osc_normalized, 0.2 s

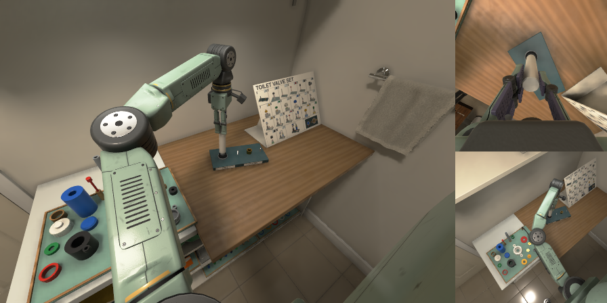R 736 -331 976, 0 1 -100, 67 -74 0, 26. Base. Camera 229 -44 1342, 65 -40 -64, -52 -85 0

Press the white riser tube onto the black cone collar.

[0.000, 0.000, -0.076, -0.003, -0.011, 0.000, 0.74, 0.000, 0.000, 0.000]
